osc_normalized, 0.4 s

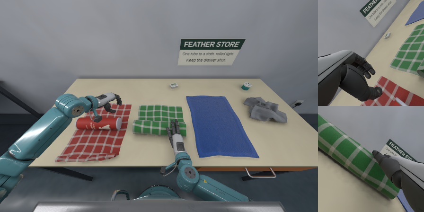R 396 -75 805, 55 10 -83, 83 -7 55, 27, tips 55 104 75, 27 141 99, 5 150 106. L 522 235 928, 24 -11 -97, -88 40 -26, 34, tips 15 -22 124, 21 -72 125, 4 -72 126. Base. Head 0 49. Camera 142 0 1372, 66 0 -75, 0 -100 0

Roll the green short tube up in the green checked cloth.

[0.140, 0.000, 0.002, 0.000, 0.000, 0.000, 0.43, 0.000, 0.000, 0.000, 0.003, 0.006, -0.013, 0.002, 0.024, -0.025, 0.000, 0.000, 0.000, 0.000, 0.000, 0.000, 0.28, 0.000, 0.000, 0.000, 0.000, 0.000, 0.000, 0.000, 0.000, 0.000, 0.000, 0.000, 0.000, 0.000, 0.000]
